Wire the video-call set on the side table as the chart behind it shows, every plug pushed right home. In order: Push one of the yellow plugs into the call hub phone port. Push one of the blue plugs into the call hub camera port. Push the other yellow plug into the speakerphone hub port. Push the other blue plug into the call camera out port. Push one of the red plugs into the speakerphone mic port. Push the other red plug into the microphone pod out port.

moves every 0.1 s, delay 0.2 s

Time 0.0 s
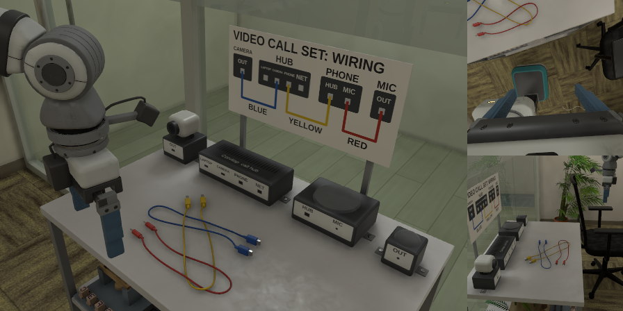C531 R453597361500600500560500420110e363518360

hold
B504500503
B513500510
B524500521
B534501533
B541501542
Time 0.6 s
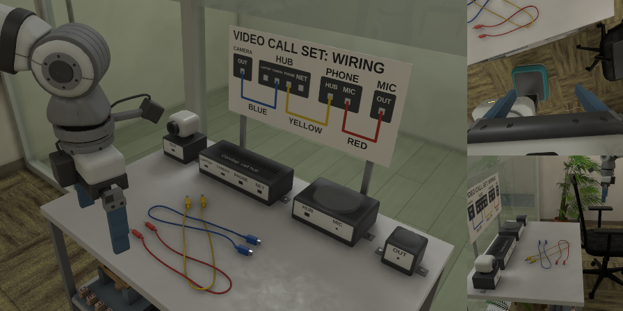C531 R457597366500600500561500421110e368518363

R500500501 B544502548
B543502551
B538502547
B530503538
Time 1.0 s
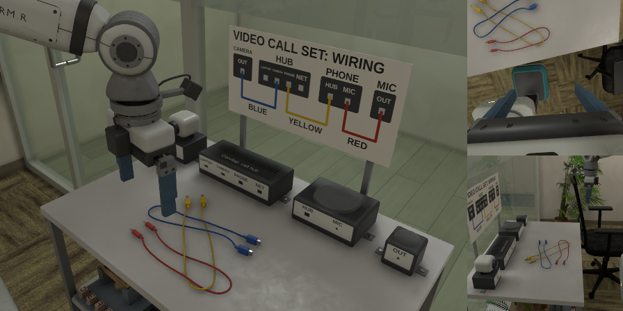C531 R469597388500600500568500426110e380518376

B519504527
hold
R499499497
hold
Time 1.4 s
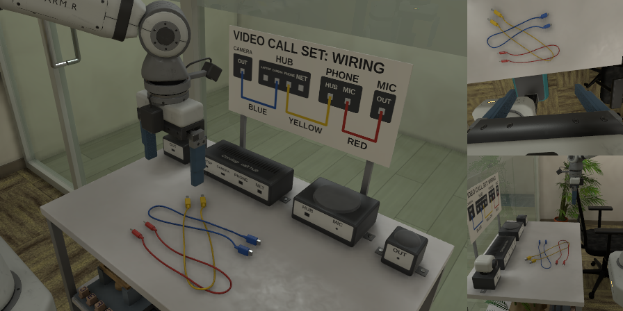C531 R474597401500600499573500431110e386518383

hold
hold
R500500500
hold
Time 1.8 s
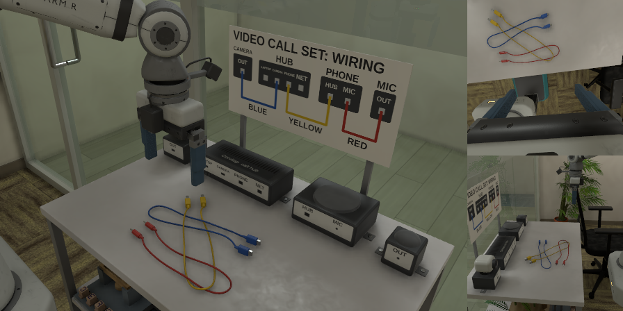C531 R474597400500600500573500431110e386518383

hold
hold
R500504507500497499460 B500500500
R502509516501494497460
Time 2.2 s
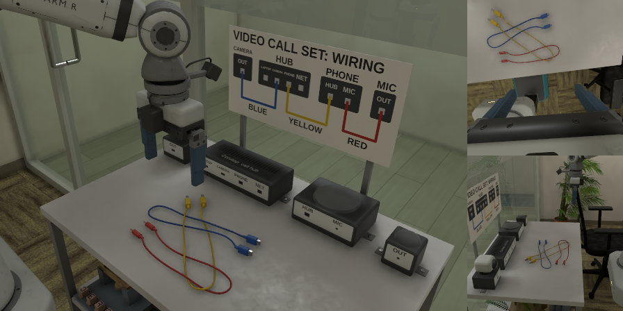C531 R474597400500600500573500431110e386518383

R503517529501489495460
R503523540501485493460
R504527548502482491460
R504528551503480490460
